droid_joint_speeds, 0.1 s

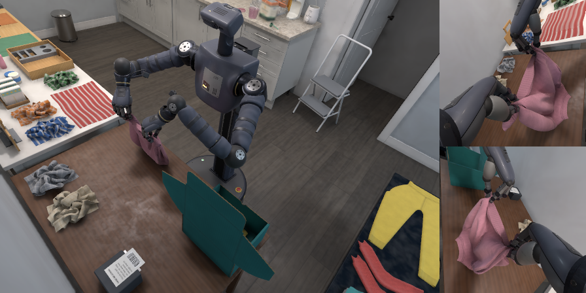R joints 55 43 -37 115 72 -87 11, 502 -148 246, -4 4 -100, 72 70 0, 0, tips 14 40 125, 21 53 126, 4 53 126, -12 47 121, -28 49 110. L joints 64 28 -52 114 60 -87 29, 498 28 245, -3 -4 -100, -75 66 0, 0, tips 14 -38 124, 22 -53 126, 1 -51 125, -13 -47 122, -27 -49 109. Torso joints 703. Base. Camera 959 757 1057, -56 -43 -71, -69 72 11

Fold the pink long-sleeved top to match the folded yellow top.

[-0.06, -0.11, -0.09, -0.36, -0.02, 0.17, -0.42, 1.00, 0.000, 0.000, 0.000, 0.000, 0.000, 0.000, 0.000, 0.000, 0.000, 0.000, 0.000, 0.000, 0.000, 0.000, 0.000, -0.10, -0.02, -0.05, -0.33, 0.01, 0.27, -0.43, 1.00, 0.000, 0.000, 0.000, 0.000, 0.000, 0.000, 0.000, 0.000, 0.000, 0.000, 0.000, 0.000, 0.000, 0.000, 0.000, 0.000, 0.000, 0.000, 0.00]
